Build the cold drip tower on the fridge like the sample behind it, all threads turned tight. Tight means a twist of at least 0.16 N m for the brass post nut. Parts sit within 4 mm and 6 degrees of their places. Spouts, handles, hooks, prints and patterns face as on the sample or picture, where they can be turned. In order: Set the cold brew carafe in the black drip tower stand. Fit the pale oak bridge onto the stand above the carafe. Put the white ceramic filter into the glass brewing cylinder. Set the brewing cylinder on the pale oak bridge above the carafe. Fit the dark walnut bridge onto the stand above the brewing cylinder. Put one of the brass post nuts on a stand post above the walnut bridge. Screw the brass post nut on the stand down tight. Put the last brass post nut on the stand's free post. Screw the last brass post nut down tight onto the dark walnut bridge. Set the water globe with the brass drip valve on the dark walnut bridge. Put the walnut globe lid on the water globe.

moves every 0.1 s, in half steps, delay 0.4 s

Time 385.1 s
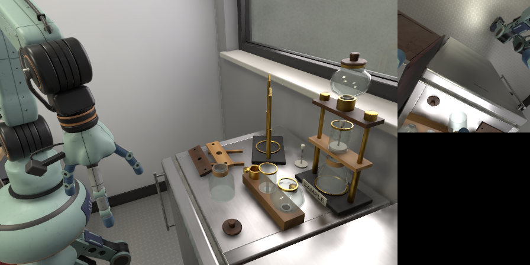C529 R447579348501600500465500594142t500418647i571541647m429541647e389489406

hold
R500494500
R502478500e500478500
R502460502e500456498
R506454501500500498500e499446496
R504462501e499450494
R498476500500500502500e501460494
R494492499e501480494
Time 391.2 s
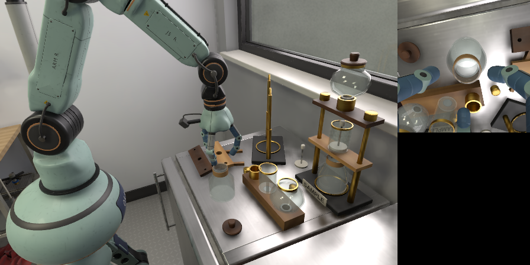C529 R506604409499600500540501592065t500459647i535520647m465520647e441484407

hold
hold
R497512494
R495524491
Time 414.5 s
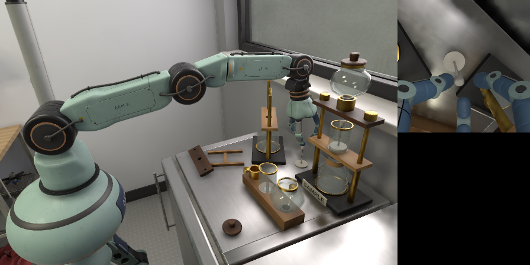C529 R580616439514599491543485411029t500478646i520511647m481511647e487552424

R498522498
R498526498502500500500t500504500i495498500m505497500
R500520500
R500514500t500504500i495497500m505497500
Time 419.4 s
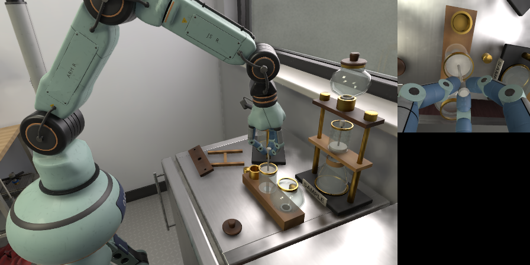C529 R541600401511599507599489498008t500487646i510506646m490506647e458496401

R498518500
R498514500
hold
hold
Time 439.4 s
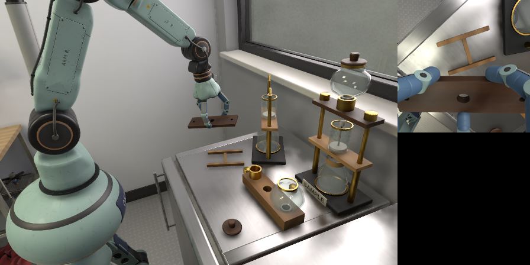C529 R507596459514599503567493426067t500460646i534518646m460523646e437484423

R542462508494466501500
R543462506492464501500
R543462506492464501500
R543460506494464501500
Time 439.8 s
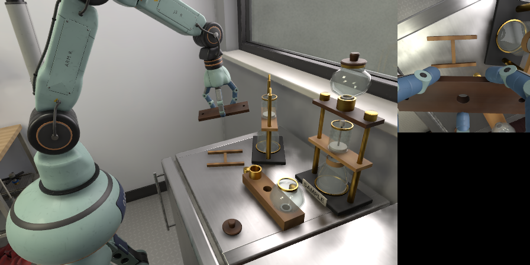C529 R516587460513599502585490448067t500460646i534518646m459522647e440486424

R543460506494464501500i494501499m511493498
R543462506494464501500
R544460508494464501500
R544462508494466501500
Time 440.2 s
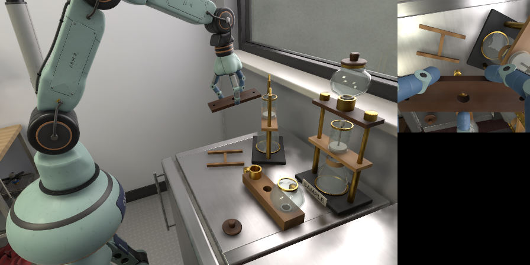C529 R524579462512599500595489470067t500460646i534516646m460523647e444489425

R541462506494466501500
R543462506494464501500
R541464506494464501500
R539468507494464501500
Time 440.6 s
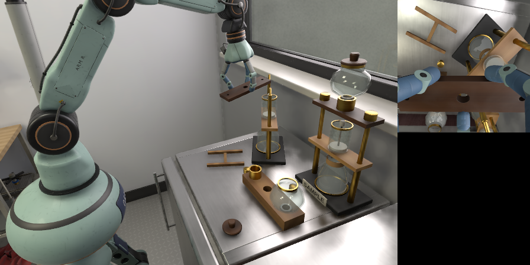C529 R534570463511599499599489498067t500460646i534517646m460522647e450493427

R535476507494464501500
R533488505494464501500
R527498504494466503500
R521510503494466503500
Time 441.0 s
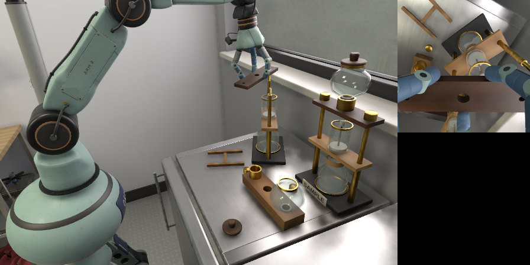C529 R543562465511599498596490526067t500460646i534517646m460522647e458501430

R516518502494466501500i493502499m510493498
R510524501494470501500
R506526501496476503500
R502524502498484502500i495499499m512494498
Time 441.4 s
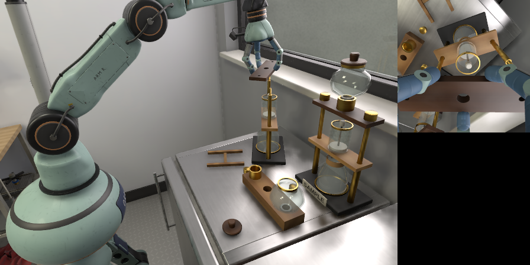C529 R550558466510599496586493551067t500460646i534517646m460522647e466511433

R502518500500490500500t500506500i495495499m509497499
R500510500t500498501i505501501m498503501
hold
Rt500496501i506503502
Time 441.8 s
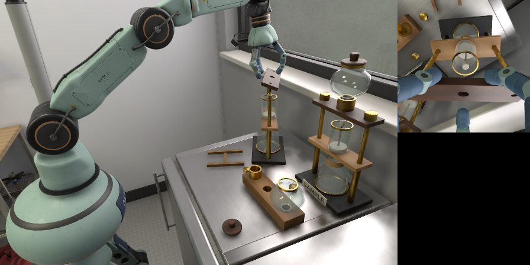C529 R553563466510599495572497570057t500463645i529519645m467518646e469516435

hold
hold
R502500500t500498500i501501500m498501500
R511504494502502498500t500487500i511507500m488507500
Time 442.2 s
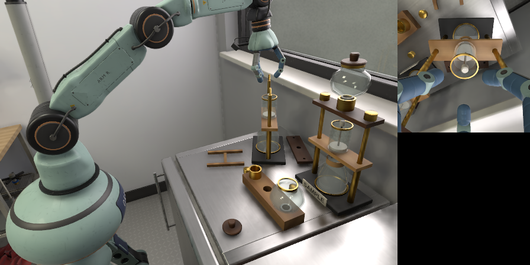C529 R553566466510599495568497573055t500463646i530518646m470518646e468515434

R525508488503504495500t500482500i515509500m484509500
R542514480505506493500
R555520474509510491500
R560528469510514488500
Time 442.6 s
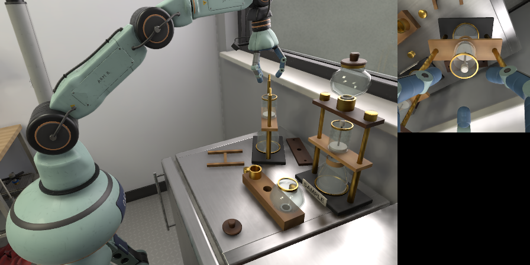C529 R553566466510599495568496573062t500461646i534519647m467519646e468515434

R562534467510516488500
R558538468513518490500i501500500
R554546466513520492500
R550552465513524494500
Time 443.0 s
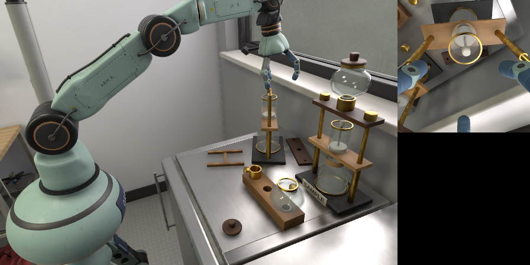C529 R563570462516599500573489568095t500444646i547528647m452528646e473520432

R542556466514526498500
R536562467516526500500
R530564471514526500500
R525568476514528500500
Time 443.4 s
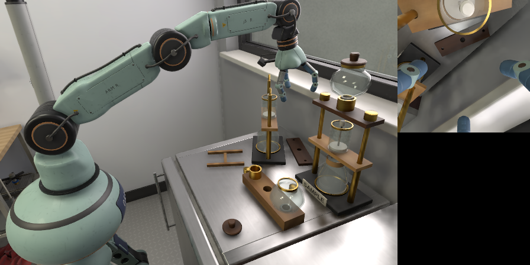C529 R576579455522597506581479555096t500444646i548528647m451528646e479529427

R523574481516528502500
R520574487516528502500
R518576495514528502500
R511576507515528504500
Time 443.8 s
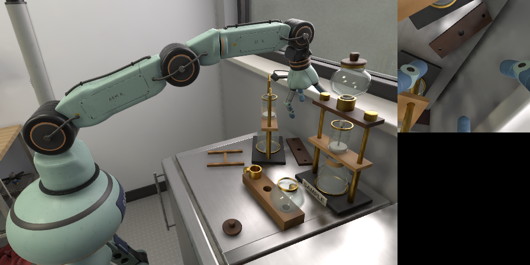C529 R584593448524596512590474535096t500444646i548528647m451528646e484539422

R508576515515526504500
R505576520513524504500
R501572524513522504500
R501562524513520504500
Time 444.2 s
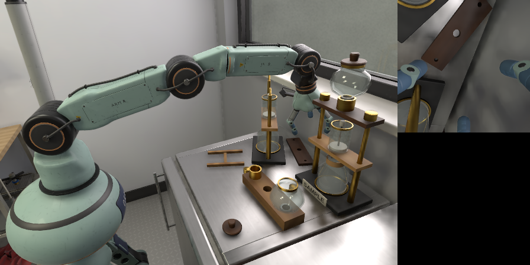C529 R588609446524595518596473511096t500444646i548528647m451528646e487546419

R499548520510516503500
R498534516506512501500
R498520512504508501500
R497512507
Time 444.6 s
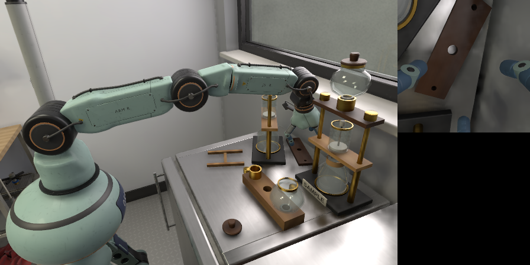C529 R588626451524594523597477490096t500444646i548528647m451528646e488556420

hold
hold
hold
R502504500504500499500
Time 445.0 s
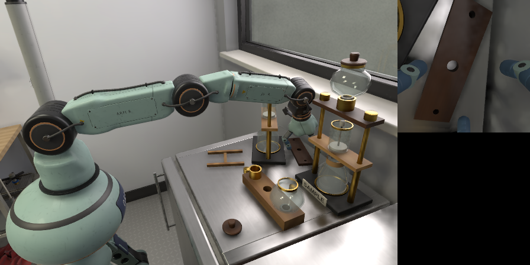C529 R588633454525594525596480481096t500444646i548528647m451528646e488561421

R504510499508500499500
R504516499
R502518500504500499500t500505500i495497500m505497500
R500518500504500501500i492495500
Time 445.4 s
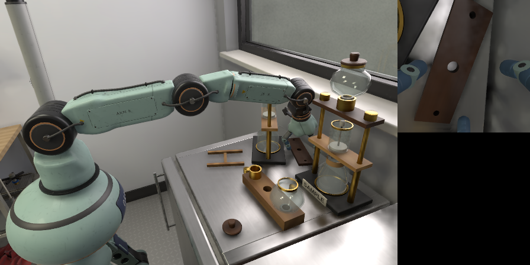C529 R588632454525593526596480481096t500444646i548528647m451528646e488560421

R500514498i496498500
R500510500t500504500i496498500m505497500
Rt500504500i497499500
Rt500505500
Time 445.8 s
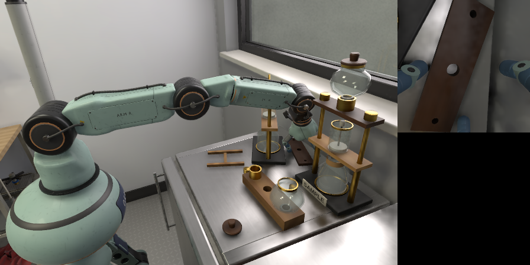C529 R588636454525592530596480480092t500446646i546527647m453527646e489563420

Rt500502500i497498499m503498500
Rt500505500i494496499m507496500
Rt500505499i493495498m508495499
Rt500508499i491495499m510494499
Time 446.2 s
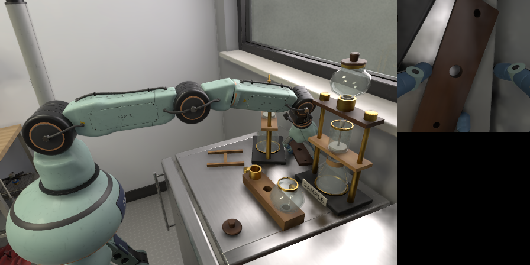C529 R588637454524592530596481480081t500450646i541524647m458524646e489566420

Rt500507499
Ri497498500m504497500
Rt500504500i500500501m501497500
Rt500502500i502501501m499497500
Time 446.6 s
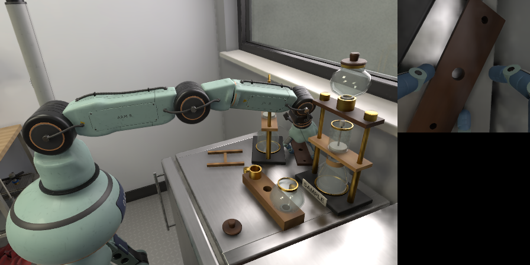C529 R588637454525592530596481480070t500454646i535520645m464522646e489566420

R500502498500504500500i502502501
R499502496500508500500i502501500m499498500
R499502492500514500500t500501500i502501500
R497502490500518500500
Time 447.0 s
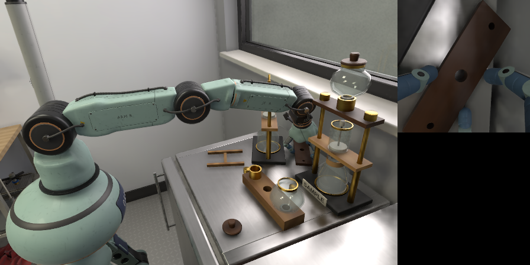C529 R589637454525592530596481480063t500457646i531518646m466521646e489566420

R496502488500522500500m499498500
R496502488500524500500i501501500
R496500488500526500500
R496500488500526500500
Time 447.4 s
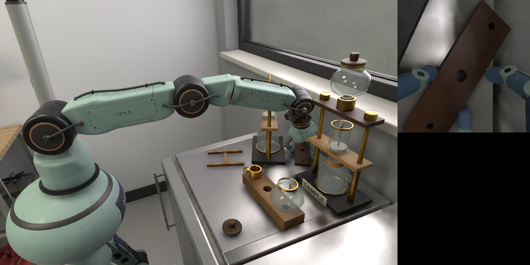C529 R588638453528592528594481471066t500456646i534519646m466521646e488558420

R497500490500524498500
R499500490500520498500
R499500492500514500500
R499500494500510500500t500501500m500499500
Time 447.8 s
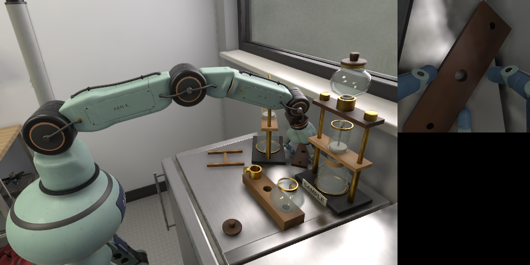C529 R588638450532592523588481456067t500456646i534520646m465521646e488552420

R500500498500506500500t500501500
Rt500499500i501501500m499501500
R500500500t500497500i503502500m497502500
Rt500495500i505503500m496503500
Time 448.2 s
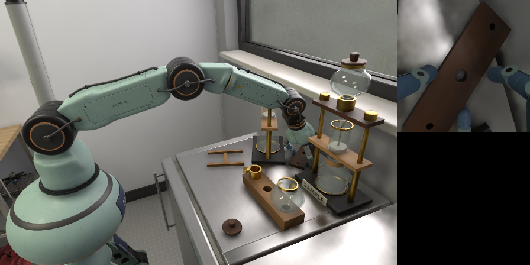C529 R587638448535592519581481445067t500456646i534520646m465521646e487548421

Ri504502500m496502500
hold
hold
hold
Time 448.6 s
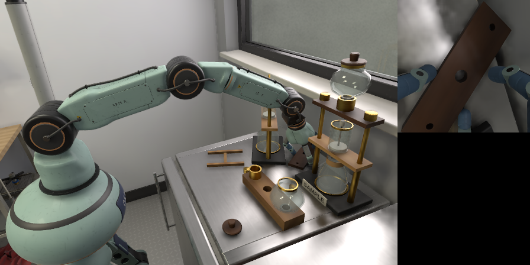C529 R587638448535592518580481443071t500455646i536521646m463522646e487547421

hold
hold
Rt500498500
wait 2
R503500504500496500500
R503500508502490498500
R508500513502484498500
R510500517502478498500
R513500518502472498500t500502500i502501500m499500500
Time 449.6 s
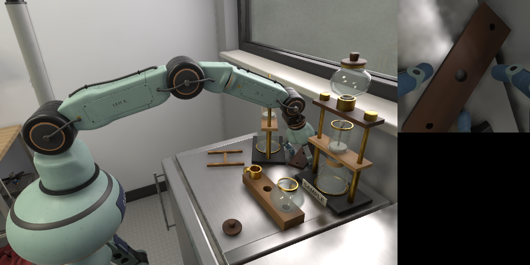C529 R587638448535592518580481443077t500451646i539523646m460524646e487547421

R513500518504472497500
R510504517504476497500
R508504513502482498500i502501500m499500500
R505504507502488498500
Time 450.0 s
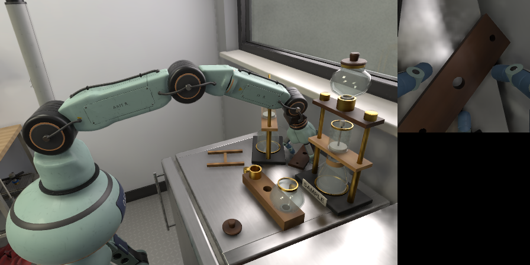C529 R589637451534591523586480453078t500450646i539523646m460524646e487551421

R503504504502494500500m498500500
R502504502500498500500
hold
Rm498501501
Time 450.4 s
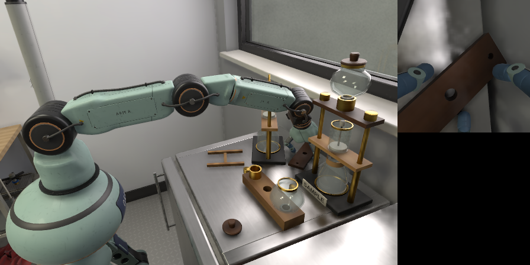C529 R591637455530590531593479469078t500452646i540524646m460524646e489561420

Rt500506501i495497501m505497501
Rt500501500i498499500m502499500
Rt500505500i494496500m507496500
Rt500509498i489493498m511493498
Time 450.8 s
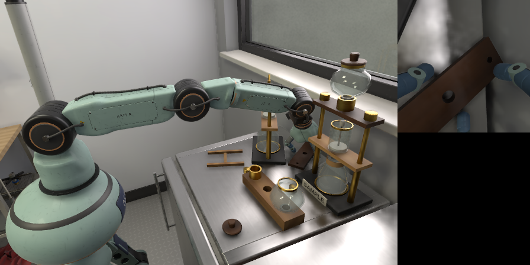C529 R591637455530590532594479472079t500452646i541524646m459523646e489564420

Rt500509499
Rt500509499i490494498m510494498
R502502500t500508499i493496499m509494498
Rt500509499i495497499m509493498
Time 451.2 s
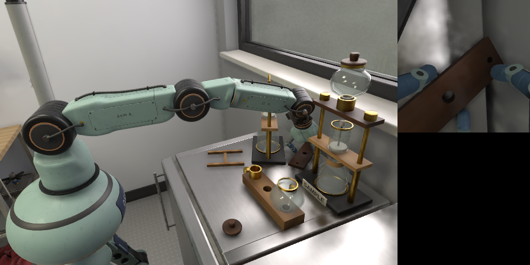C529 R591638455530590532594479472070t500456646i537522646m463521646e489564420

R500504500i496498500m508491498
hold
Rm507489498
R502506500
